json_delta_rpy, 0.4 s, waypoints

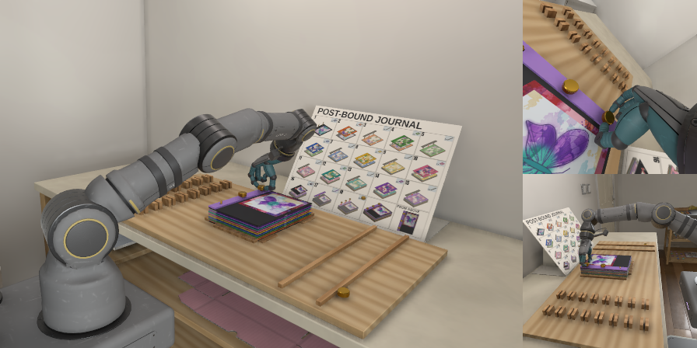R 601 62 890, 0 0 -100, 10 100 0, 14, tips 15 21 91, 14 58 92, 5 37 62. Base. Camera -265 -634 1254, 75 60 -28, 64 -77 5

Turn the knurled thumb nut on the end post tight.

{"arm": {"position": {"x": -0.1, "y": 0.4, "z": -0.5}, "rotation": {"roll": 0.0, "pitch": 0.1, "yaw": -0.7}, "grip": 0.08, "thumb": {"thumb_x": 0.0, "thumb_y": 5.0, "thumb_z": 0.0}, "index": {"index_x": 1.0, "index_y": -5.0, "index_z": 0.0}, "middle": {"middle_x": 0.0, "middle_y": 0.0, "middle_z": 1.0}}, "base": {"forward": 0.0, "left": 0.1, "turn_left": 0.0}}
